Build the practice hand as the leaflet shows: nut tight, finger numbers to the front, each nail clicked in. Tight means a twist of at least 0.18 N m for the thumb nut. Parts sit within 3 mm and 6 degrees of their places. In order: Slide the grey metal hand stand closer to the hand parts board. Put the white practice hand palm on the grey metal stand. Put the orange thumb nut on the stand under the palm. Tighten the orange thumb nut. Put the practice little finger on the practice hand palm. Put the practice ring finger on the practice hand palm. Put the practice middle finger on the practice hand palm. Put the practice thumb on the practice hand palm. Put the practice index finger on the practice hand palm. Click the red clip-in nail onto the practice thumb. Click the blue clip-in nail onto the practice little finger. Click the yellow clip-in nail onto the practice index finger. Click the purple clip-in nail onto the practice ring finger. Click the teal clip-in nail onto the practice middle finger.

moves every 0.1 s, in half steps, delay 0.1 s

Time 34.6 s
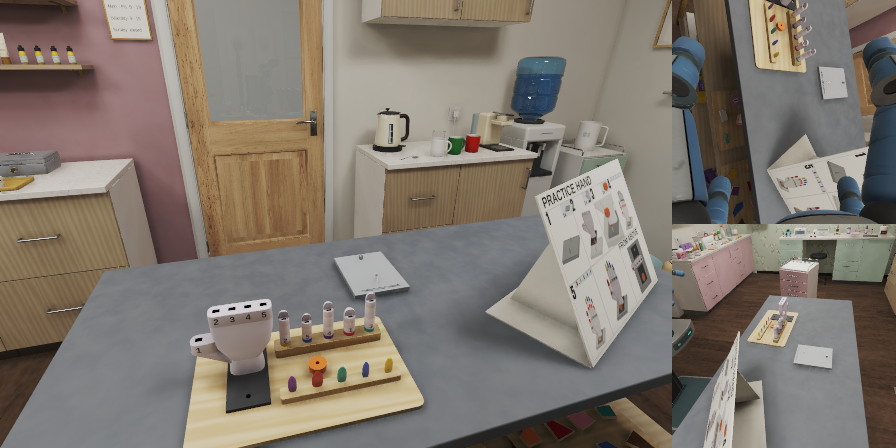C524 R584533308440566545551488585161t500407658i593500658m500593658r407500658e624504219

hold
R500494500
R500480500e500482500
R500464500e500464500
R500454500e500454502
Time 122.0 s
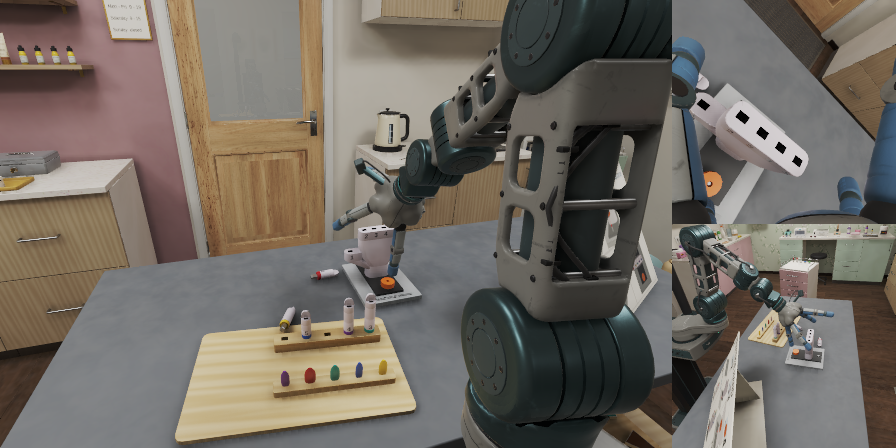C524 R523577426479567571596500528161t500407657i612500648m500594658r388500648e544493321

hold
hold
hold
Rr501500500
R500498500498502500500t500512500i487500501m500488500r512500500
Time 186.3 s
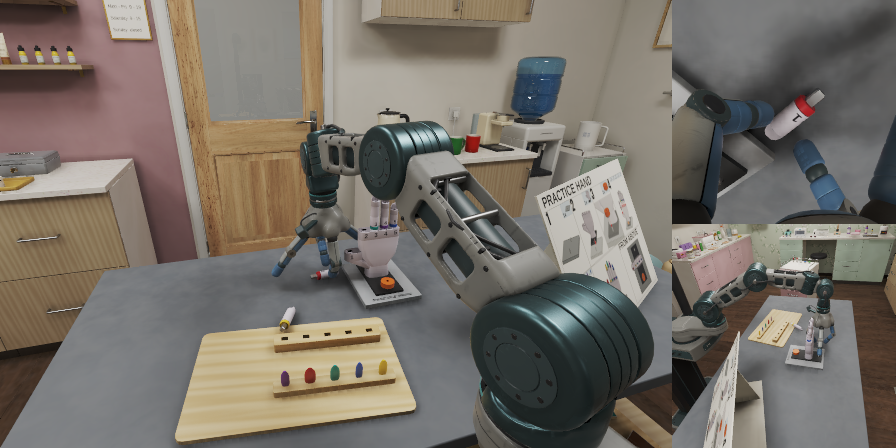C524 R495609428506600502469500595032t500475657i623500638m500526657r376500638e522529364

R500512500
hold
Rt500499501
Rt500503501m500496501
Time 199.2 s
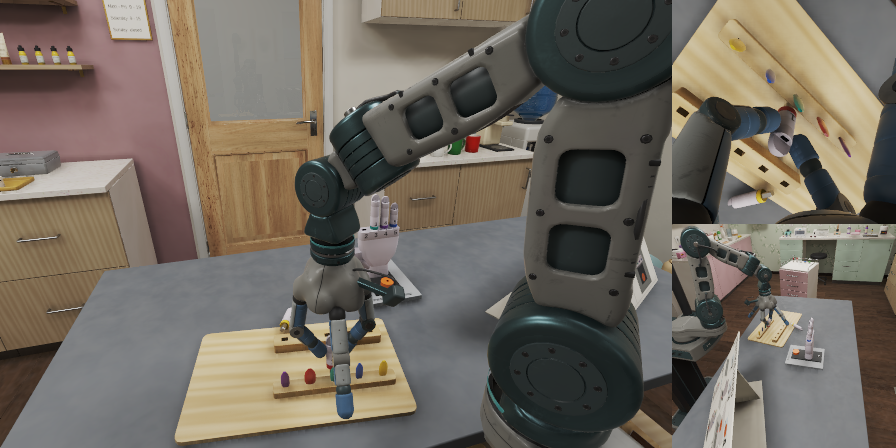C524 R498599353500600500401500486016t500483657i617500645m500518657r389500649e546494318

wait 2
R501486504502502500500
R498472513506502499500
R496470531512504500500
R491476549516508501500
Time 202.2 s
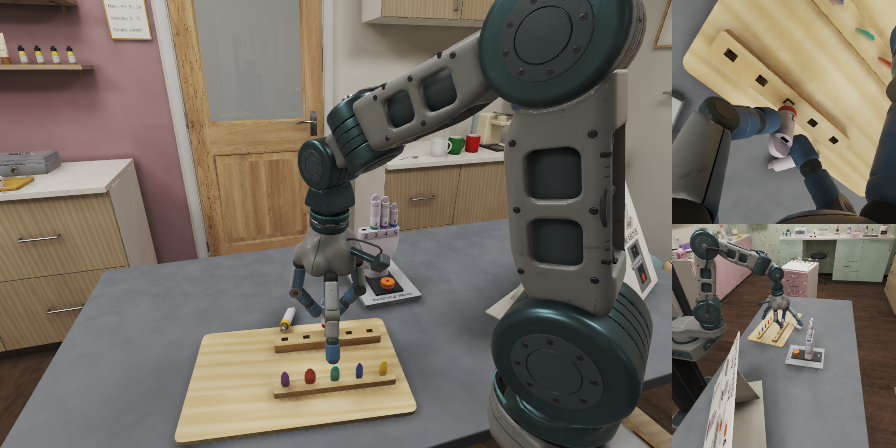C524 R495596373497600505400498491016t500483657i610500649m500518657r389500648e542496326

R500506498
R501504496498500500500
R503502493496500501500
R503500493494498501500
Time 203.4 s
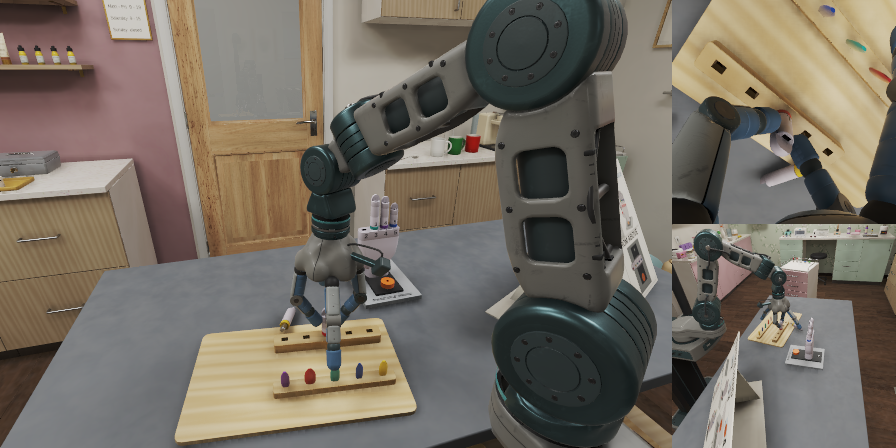C524 R496599371497600497401496491016t500483657i610500649m500518657r389500648e541497329

hold
R500504500t500503499i502500499m500493497r499500500
R500506500t500504499i501500500
Rt500501499m500498499r501500500
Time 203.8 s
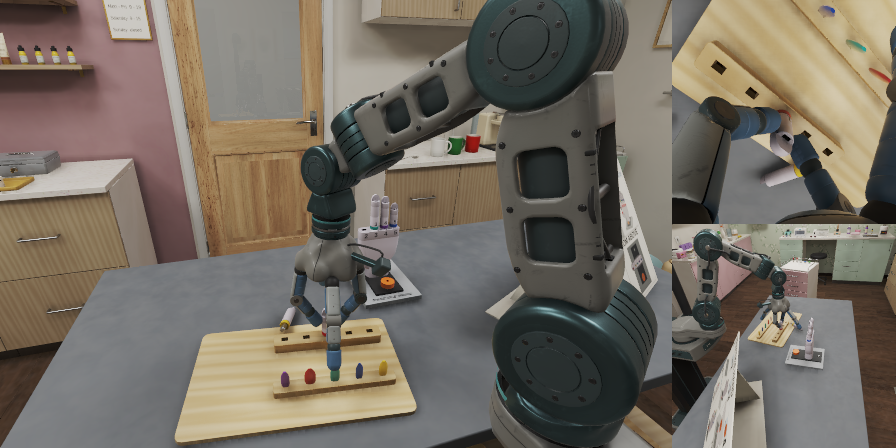C524 R496599371496600497401496491016t500483657i610500648m500518657r389500648e541497329

Rt500499500i499500501m500502500r501500500
Rt500497500m500504500
R500500500t500495500i499500500m500505500
Ri500500499r499500499
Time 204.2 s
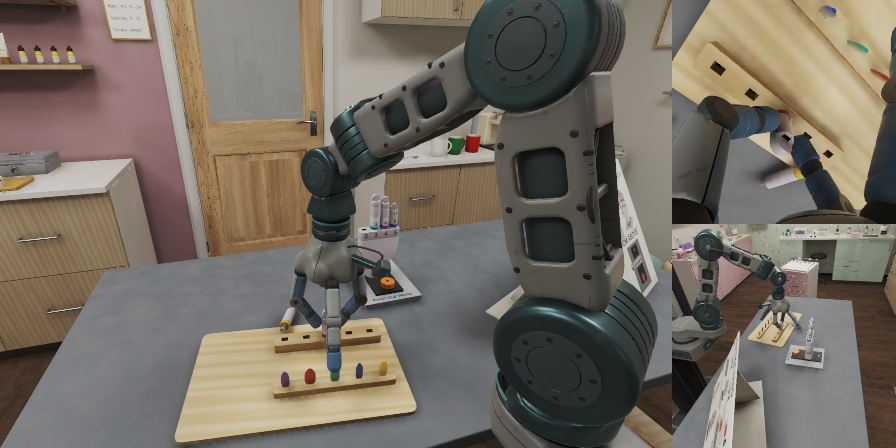C524 R496600371497600497401496491020t500481657i611500649m500520657r390500648e541497330

Rt500497500i507500495m500503500r493500495
Rt500498500i510500493r491500494
R500500500500500498500r492500494
R498498502503500495500i507500494r493500494
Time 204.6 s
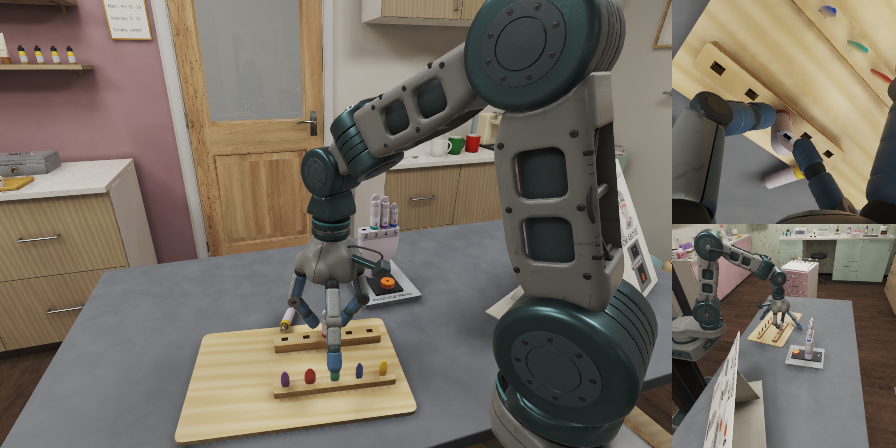C524 R496600371496600497401496491028t500477657i616500645m500524657r384500644e541497330

R497494505507502493500i505500495
R498496502505510495500
R500498500504520497500i502500498r498500499
R502500500502524500500i501500500
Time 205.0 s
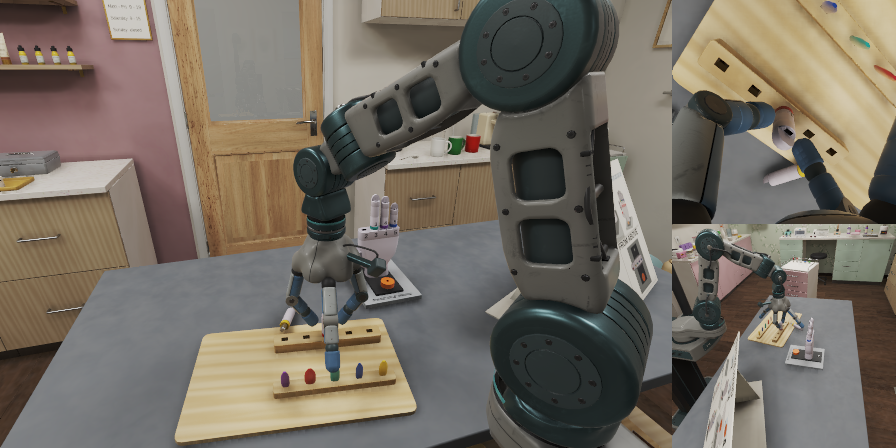C524 R495599372500600499400500493029t500476657i622500639m500524657r377500639e540497329

R500500500500524500500i500500501
R500500500500524500500i501500500
R500500500500524500500
R500500500500526500500
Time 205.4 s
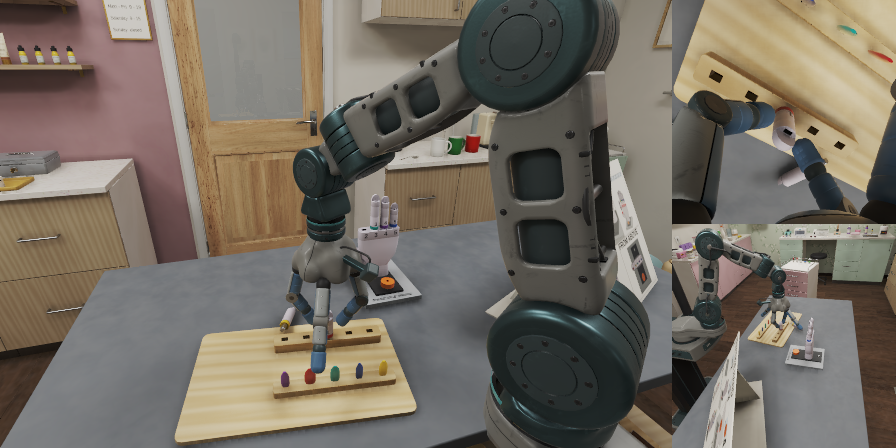C524 R495599372500600500401500511029t500476657i624500639m500524657r376500638e539497328

R500500500500526500500
R500500500500524500500
R500500500500524500500
R500500500500524500500
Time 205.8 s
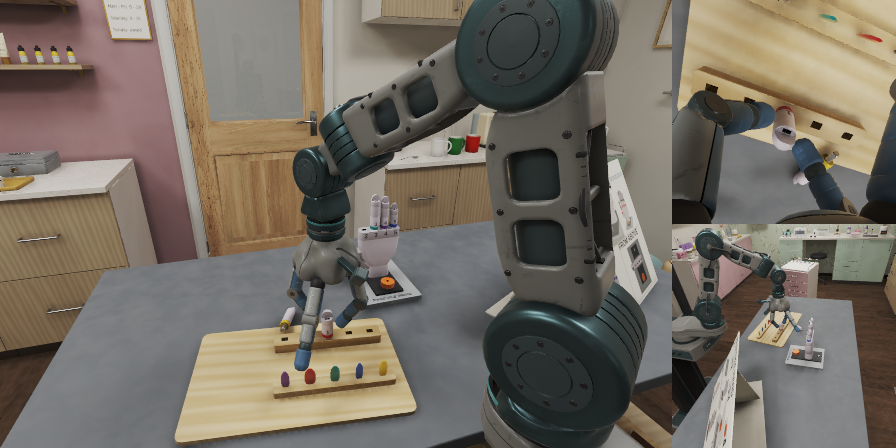C524 R495599372500600500404500529029t500476657i624500638m500524657r376500638e538496327

R500500500500524500500
R500500500500524500500
R500500500500524500500
R500500500500524500500
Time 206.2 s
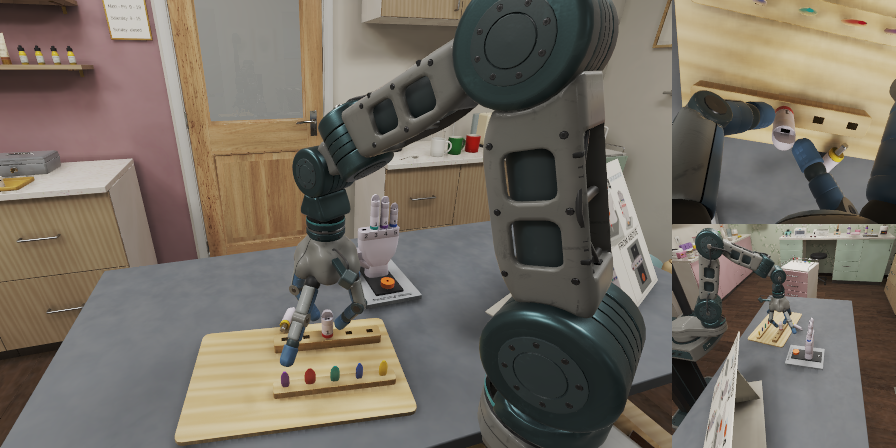C524 R495599372500600500411500546029t500476657i624500638m500524657r376500638e538496327

R500500500500526500500
R502500500500526500500
R502500500500524500500
R500498500500524500500
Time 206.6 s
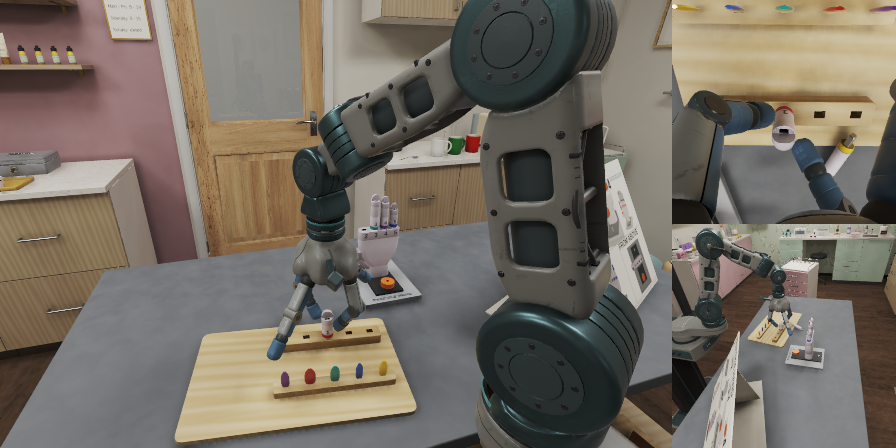C524 R495599372500600500421500562029t500476657i624500638m500524657r376500638e537496327

R500498500500524500500
R500500500500524500500
R500500500500524500500
R500500500500524500500
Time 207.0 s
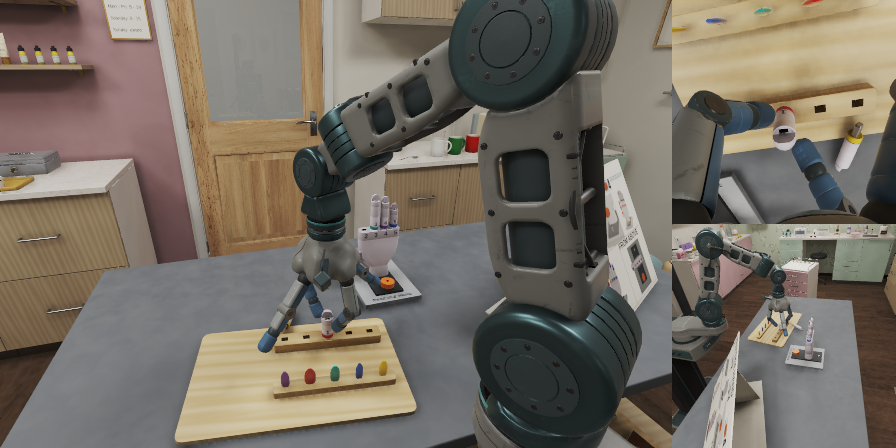C524 R495599372500600500433500575029t500476657i624500638m500524657r376500638e537496326

R500500500500524500500
R500500500500524500500
R500500500500524500500
R500500500500526500500
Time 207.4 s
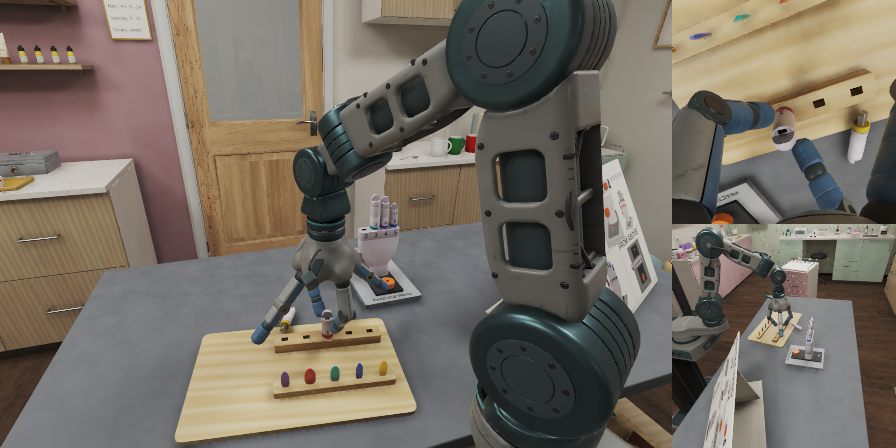C524 R495599372500600500448500585029t500476657i624500638m500524657r376500638e536496326

R500500500500526500500
R500500500500524500500
R500500500500524500500
R500498500500524500500
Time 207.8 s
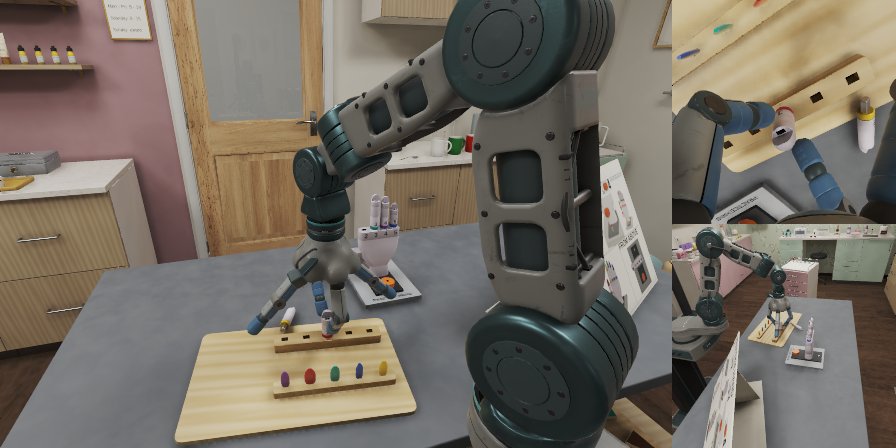C524 R495599372500600500465500594029t500476657i624500638m500524657r376500638e535496325

R500498500500524500500
R500500502500524500500
R500500500500524500500
R500500500500524500500
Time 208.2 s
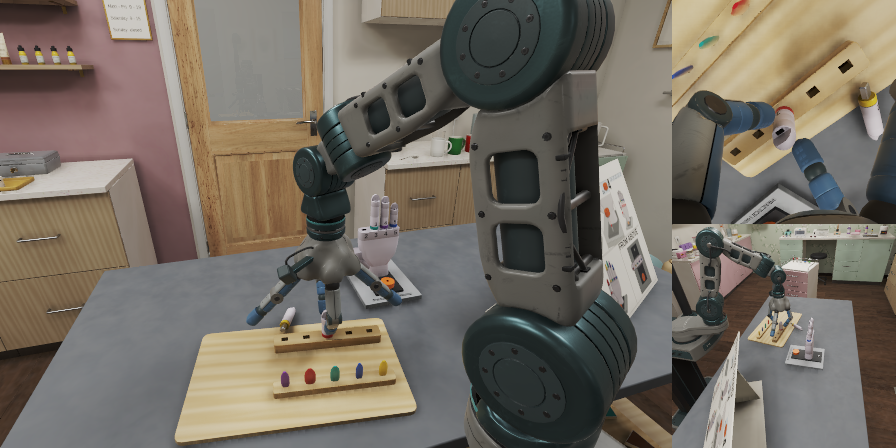C524 R495599372500600500482501598029t500476657i624500638m500524657r376500638e535496325

R500500500500524500500
R500500500500524500500
R500500500502524500500
R500500500502526500500
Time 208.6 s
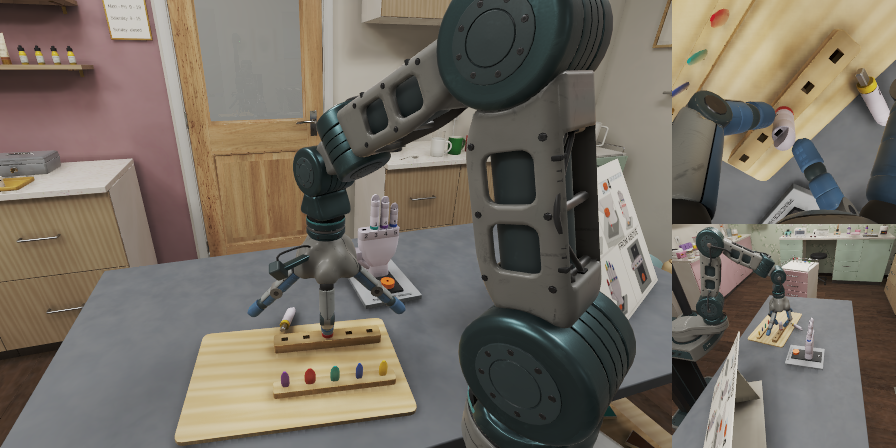C524 R495599372500600499500501600029t500476657i624500638m500524657r376500638e534496324

R500500500500526500500
R500500500500524500500
R502500500500522500500
R502500500500514500500
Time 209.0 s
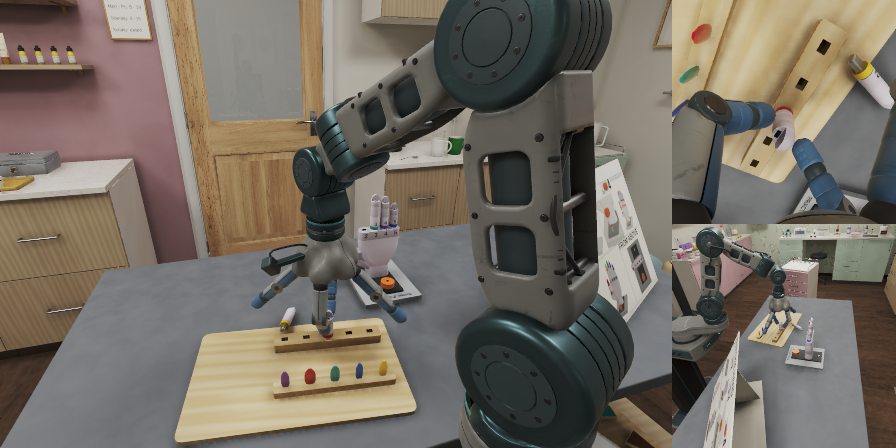C524 R495599372500600500518500598029t500476657i624500638m500524657r376500638e533496324

R500500500
hold
hold
Rt500504500m500495500
hold
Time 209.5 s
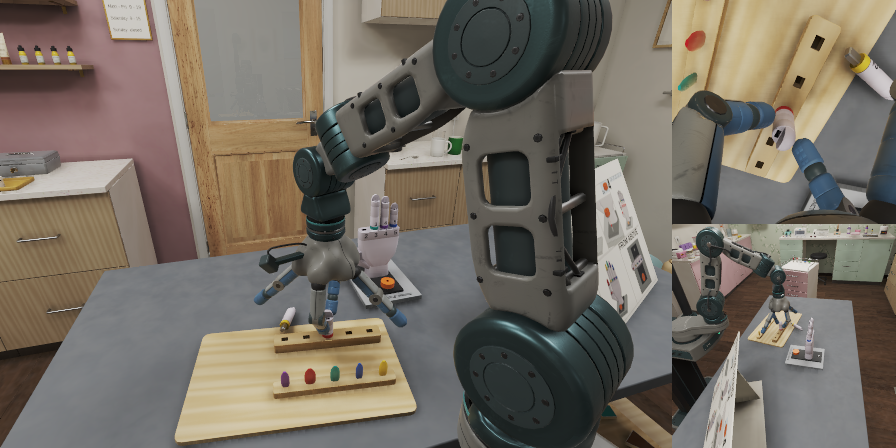C524 R495599372500600500524500597029t500476657i624500638m500524657r376500638e533496324

Rm500495500
Rt500504500m500495500
Rm500495500
Rt500502501m500499500
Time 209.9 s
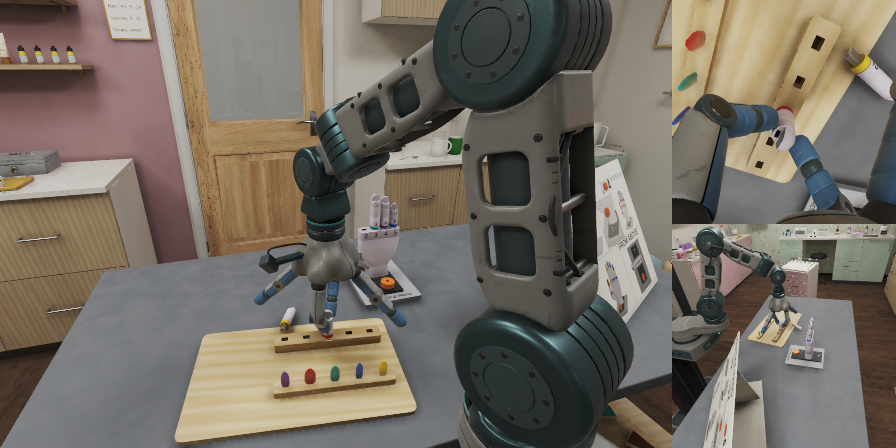C524 R495599372500600500524500597019t500481657i624500638m500519658r376500638e533496324

Rt500502499i499500501m500494497
Rt500506496i496500504m500489493r504500503
Rt500509494i493500506m500484491r507500506
Rt500509495i493500506m500486493r507500506
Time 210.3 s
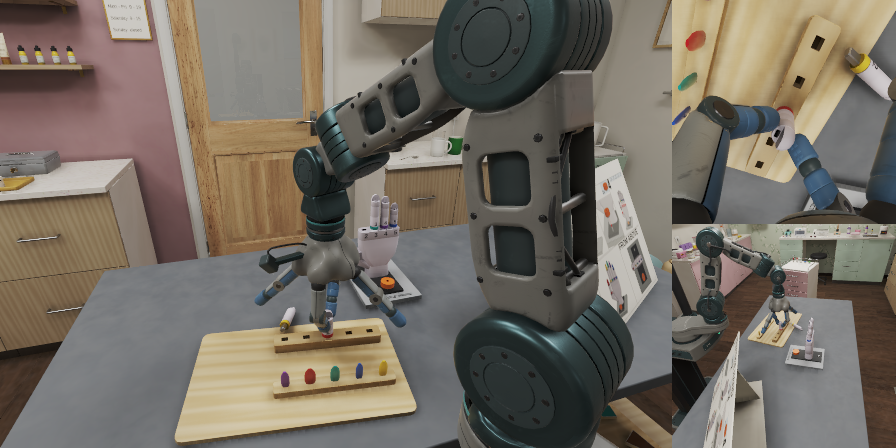C524 R495599372500600500524500597016t500482657i622500640m500516657r378500640e533496324

Ri493500505r507500505
Ri493500505r507500505
Ri493500505r507500505
Ri493500505r507500505
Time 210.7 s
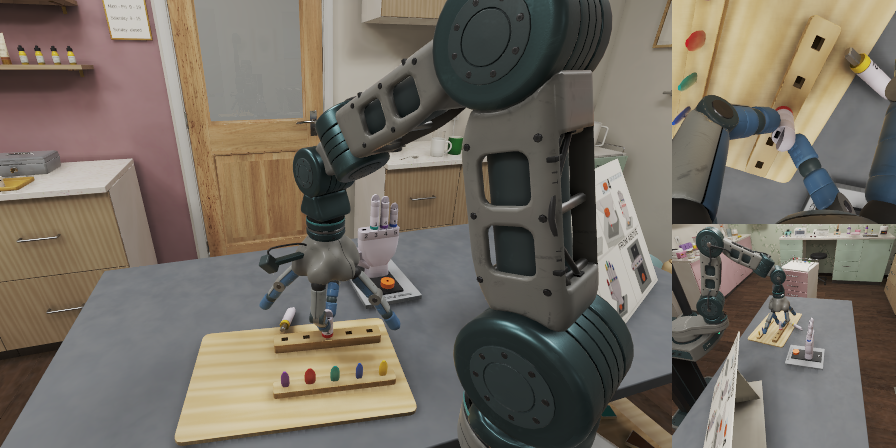C524 R495599372500600500524500597015t500482656i613500647m500516657r387500647e533496324

R500496500i493500505r507500505
R500488500i493500504r507500504
R500478500
R500472500
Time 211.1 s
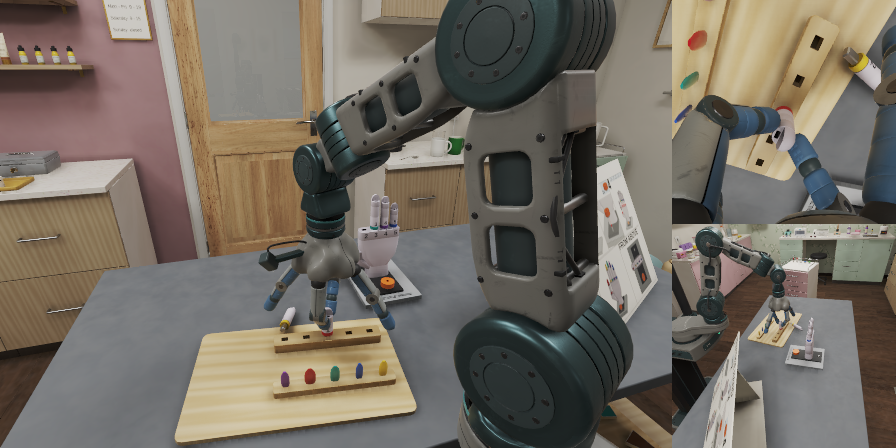C524 R495597372500600500524500597015t500482656i605500653m500516657r396500653e533496323

R500464502i496500502r504500502
R501456504500498500500
R505444513i496500502r504500502
R508434529500496500500
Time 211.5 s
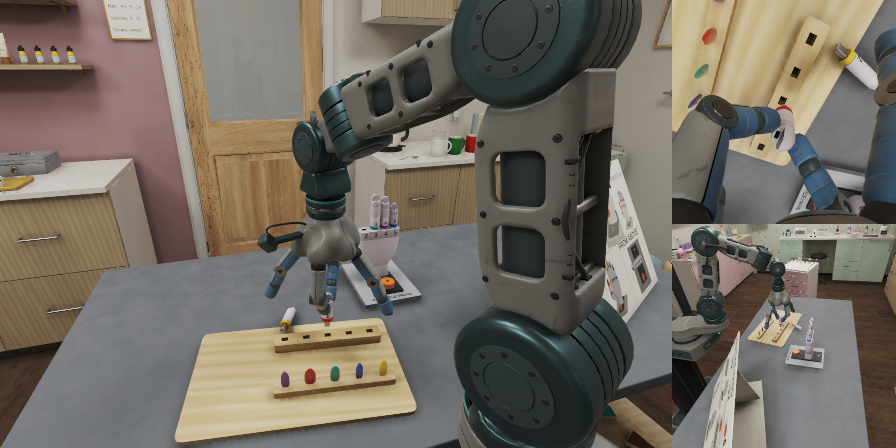C524 R495589372500600500523500597015t500482656i601500654m500516657r399500655e536495320

R513436553500494500500
R520446578498492500500i498500501r502500501
R524462597498492500500
R528480609500494500500
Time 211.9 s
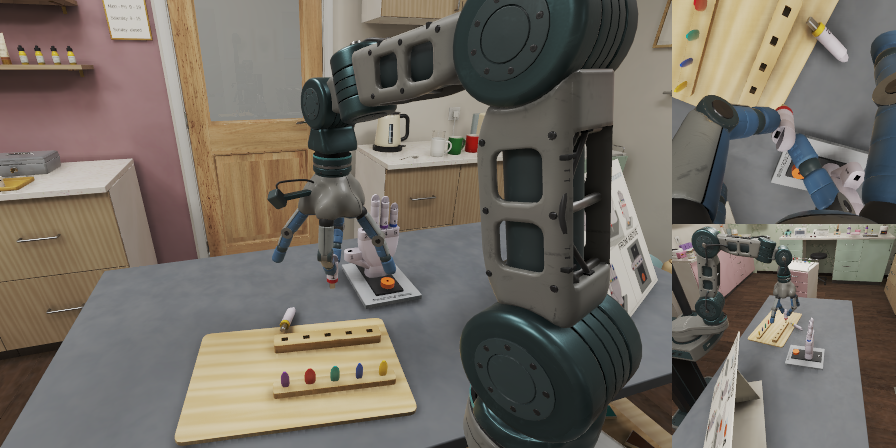C524 R498576385500600500519500598015t500482656i598500656m500516657r402500656e537495324

R526494609500494500500
R526502607500494500500
R524506601502494500500
R522508589502494500500
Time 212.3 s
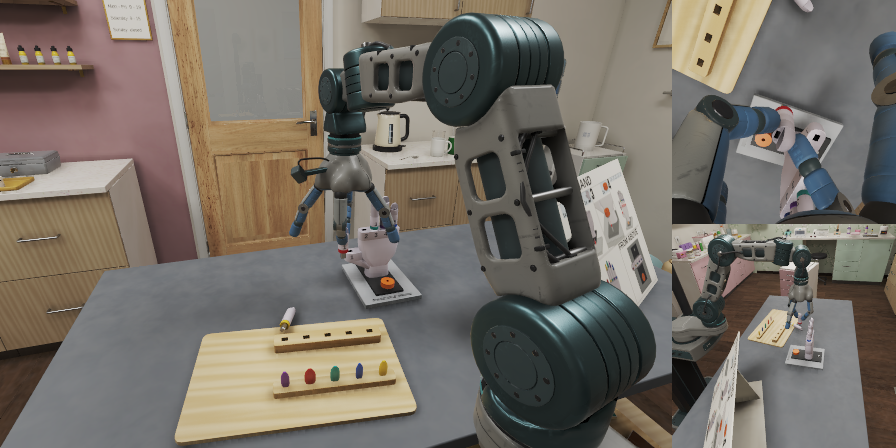C524 R504575407500600499514501599015t500482656i598500656m500516657r402500656e536502341

R518510570
R512514551502498502500
R508514531502498502500
R503508514
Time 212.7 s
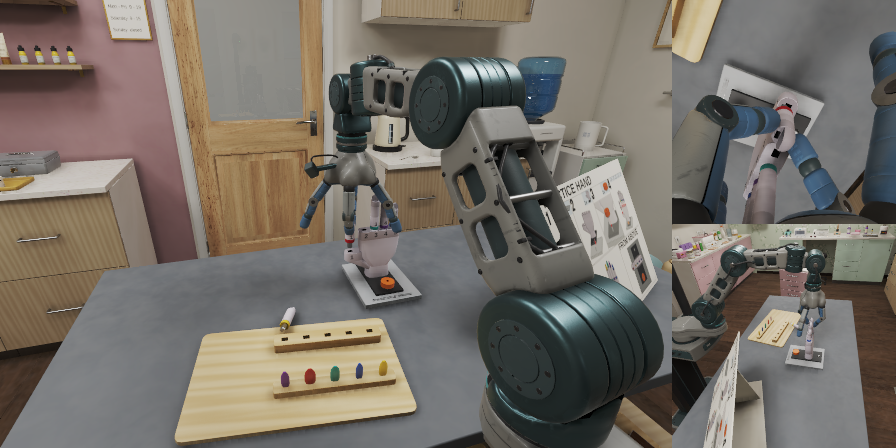C524 R507577420500600499512501599015t500482656i598500656m500516657r402500656e535510354

hold
hold
hold
hold
R500502500
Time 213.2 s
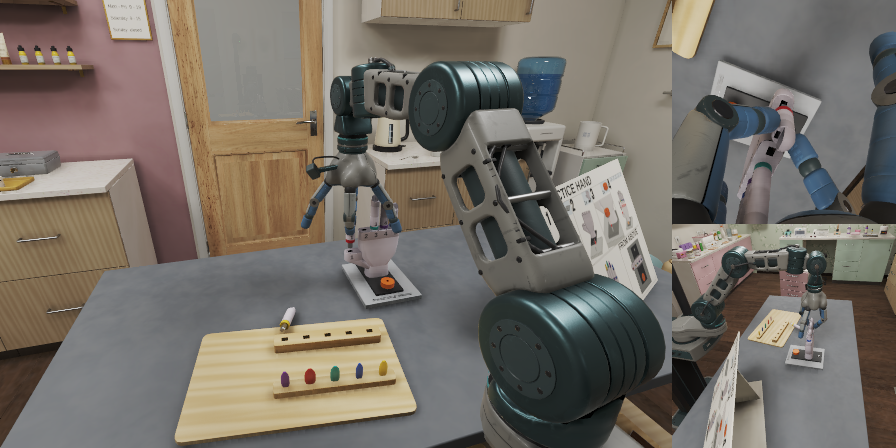C524 R507578421500600500511500599015t500482656i598500656m500516657r402500656e535511355

R500506500
R500508500
R500508500
R500506498
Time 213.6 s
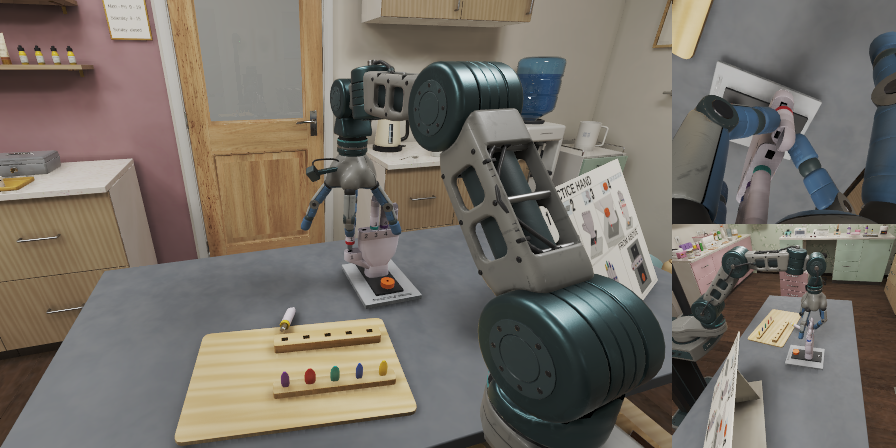C524 R507579421500600500511500599015t500482656i598500656m500516657r402500656e535511355

R500506500
R500506500
R500506500
R500506500500504500500
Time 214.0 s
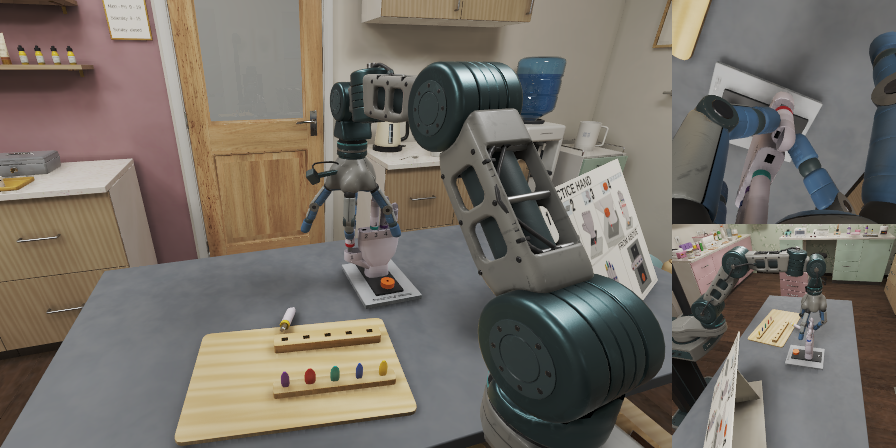C524 R507581421500600500511500599015t500482656i598500656m500516657r402500656e535511355

R500508500500506500500
R500510500500508500500
R502512500500508500500
R502510500
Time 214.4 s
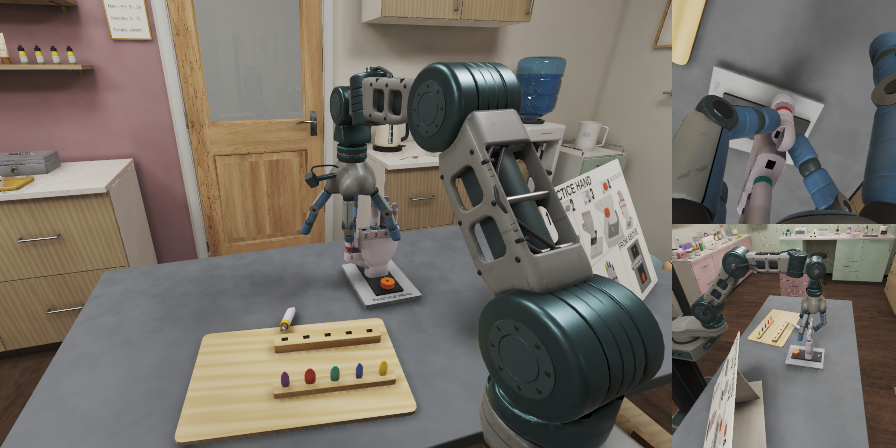C524 R507582421500600500516500599015t500482656i598500656m500516657r402500656e535511355

R500508500
R500504500
R500502500
hold
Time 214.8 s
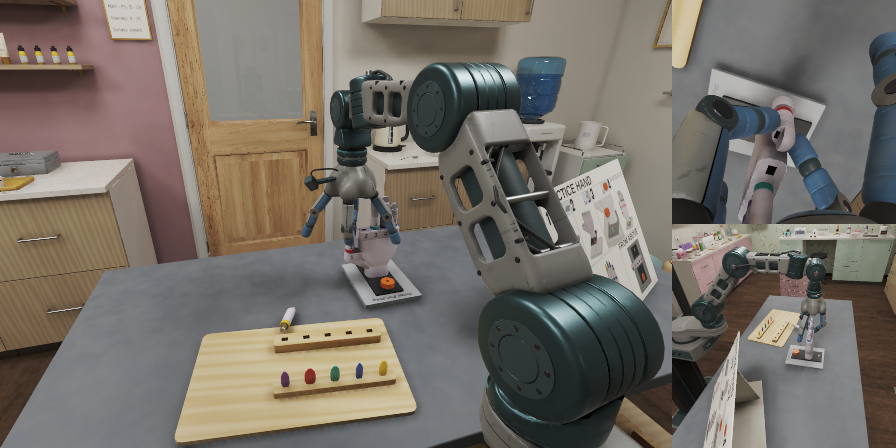C524 R507584421500600500517500599015t500482656i598500656m500516657r402500656e535511355

hold
Rt500504499m500493497
Rt500501500m500501500
Rt500498500m500502500
Rt500496500m500504500
Rt500493500i508500496m500507500r492500496
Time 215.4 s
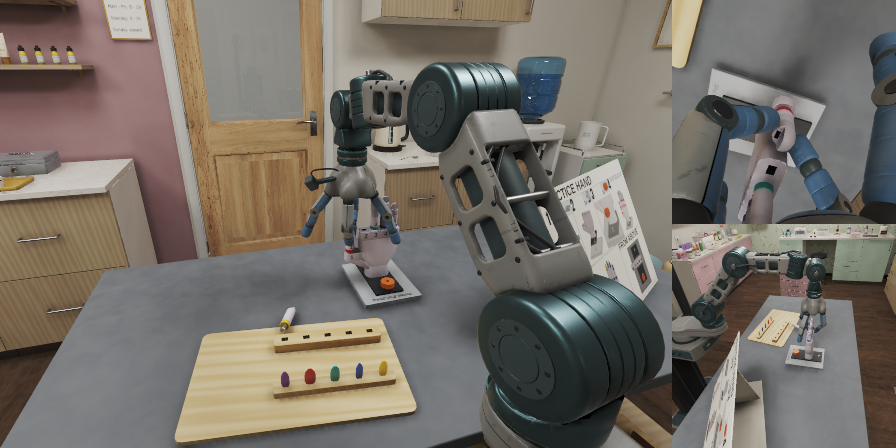C524 R507584421500600500517500599018t500481657i598500656m500518657r402500656e535511355

Rt500493500i515500491m500507500r485500491
Rt500497500i515500491r485500491
Rt500500501i514500490r486500490
R500496500i513500490r487500490
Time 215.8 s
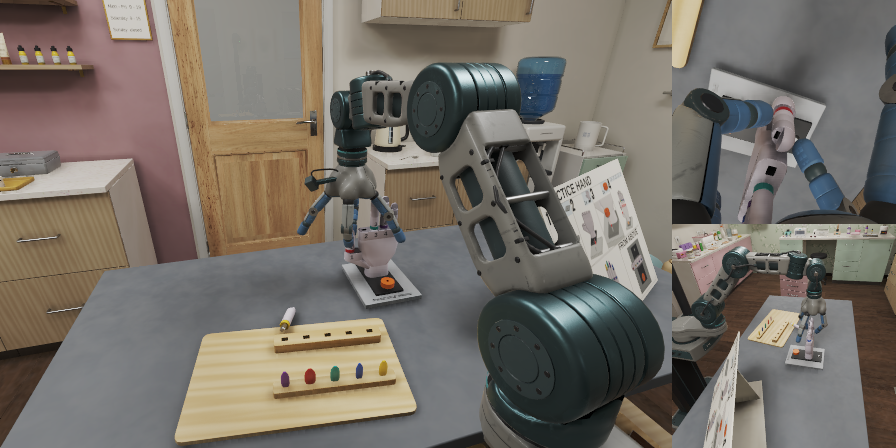C524 R507584421500600500517500599032t500474657i610500649m500525657r390500649e535511355

R500488500i510500492r490500492
R497476496500502500500t500502499m500497499
R495462493500506500500t500506497i499500501m500490496r501500501
R487456486500512500500t500503499i501500499m500497499r499500499
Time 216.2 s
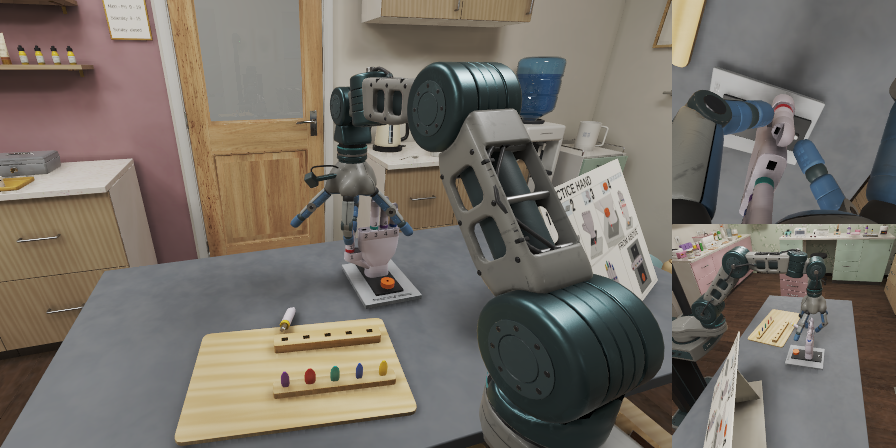C524 R507582421500600500517500598031t500475657i623500639m500525657r378500640e535511355

R477456476500522500500t500506498i499500501m500492497r503500503
R468464464498530498500t500509496i495500504m500488494r507500505
R461474457498534498500t500496502i502500498m500505503r498500498
R459484457498536498500
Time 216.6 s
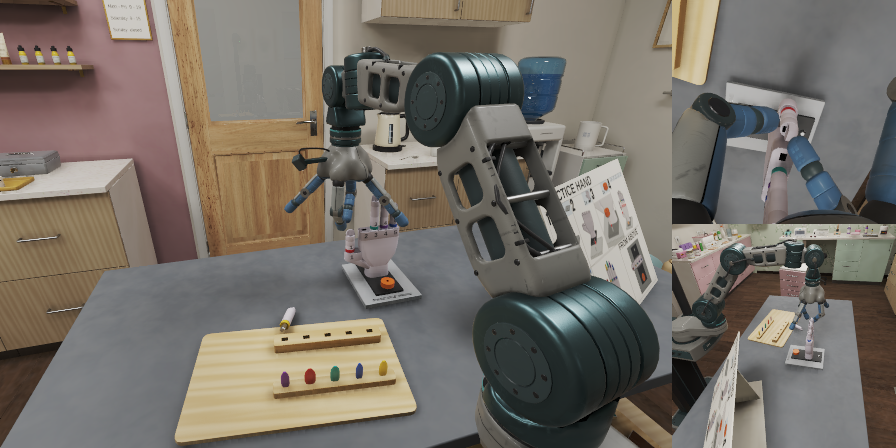C524 R503573416500600500532500595013t500483654i621500641m500515653r381500642e533509351

R460490455498536498500
R458494455500536498500
R458496455500536498500
R460500455500536498500
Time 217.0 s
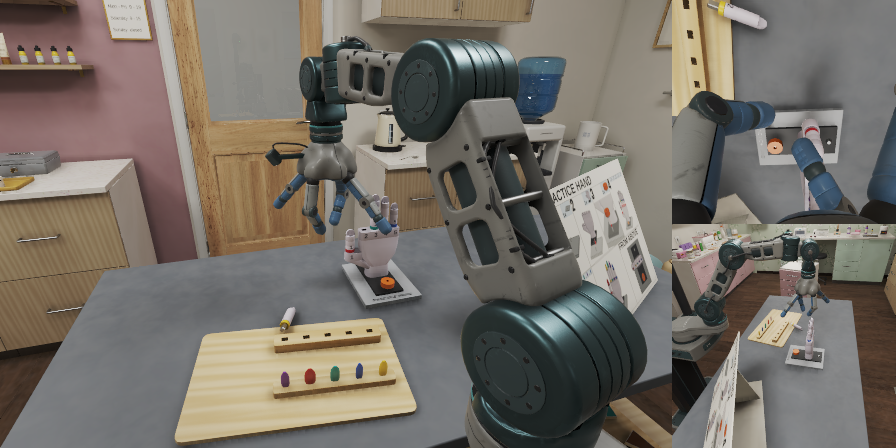C524 R494570407501600499556500583029t500476657i624500638m500524657r377500639e528506344

R463506458500536500500
R466512462500536500500
R469516466498538498500
R471522469498538498500
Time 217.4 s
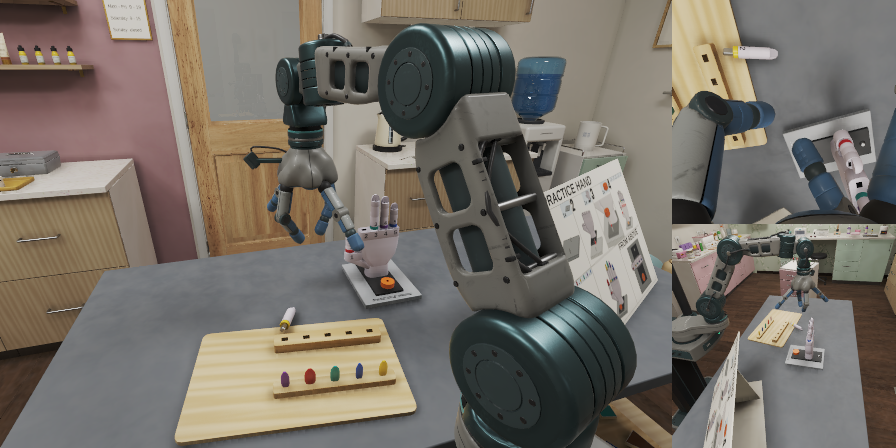C524 R486571398501600499576500565029t500476657i624500638m500524658r377500638e524504338

R472526471500536498500
R476532474500536498500
R479536478500536498500
R482542479500536500500
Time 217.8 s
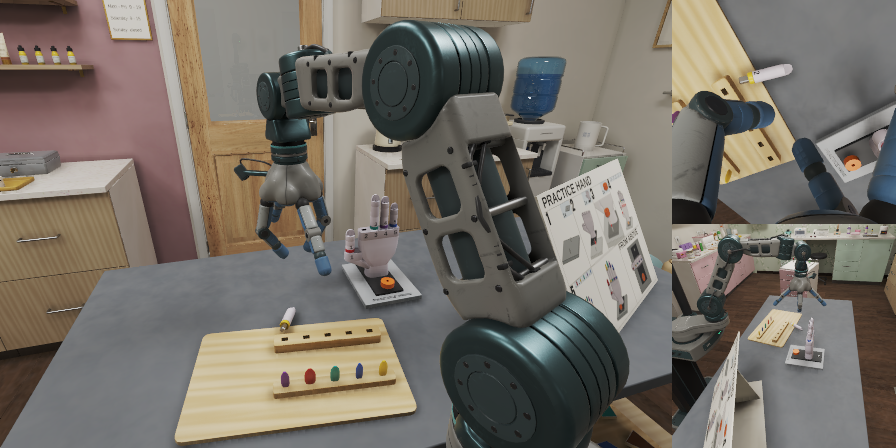C524 R480577392502600497591499542029t500476657i624500638m500524658r377500638e520504335

R484548483502536500500
R487552486500536498500
R492556489498536500500
R495556493496534503500
